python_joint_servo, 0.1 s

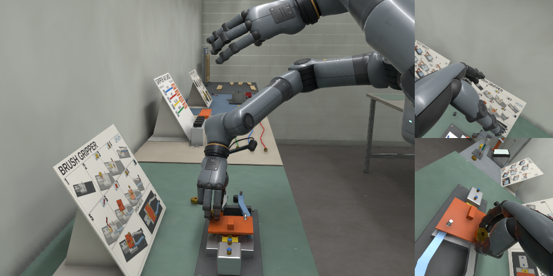R joints 64 60 -78 98 100 -41 -32, 578 -113 82, 0 -2 -100, 28 96 -2, 31, tips 16 23 124, 26 70 125, 6 70 125, -13 40 66. L joints 77 57 -33 119 -127 89 -54, 540 3 500, 49 -68 -55, -80 -60 4, 96, tips 17 13 122, 29 -106 123, 6 -107 125, -18 -107 121. Torso joints 685. Base. Camera 599 853 505, 0 -97 -23, -100 0 0
right.servo_j([1.123, 1.044, -1.360, 1.716, 1.744, -0.712, -0.567])
right.gripper.move(0.031)
right.move_thumb(0.016, 0.023, 0.124)
right.move_index(0.026, 0.070, 0.125)
right.move_middle(0.006, 0.070, 0.125)
right.move_ring(-0.013, 0.040, 0.066)
left.servo_j([1.337, 0.998, -0.582, 2.073, -2.217, 1.549, -0.946])
left.gripper.move(0.096)
left.move_thumb(0.017, 0.013, 0.122)
left.move_index(0.029, -0.106, 0.123)
left.move_middle(0.006, -0.107, 0.125)
left.move_ring(-0.018, -0.107, 0.121)
torso.move(0.685)
base.move(0.000, 0.000, 0.000)

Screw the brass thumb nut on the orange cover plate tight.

right.servo_j([1.078, 0.910, -1.196, 1.500, 1.937, -1.034, -1.067])
right.gripper.move(0.030)
right.move_index(0.025, 0.070, 0.125)
left.servo_j([1.335, 1.000, -0.581, 2.073, -2.216, 1.546, -0.947])
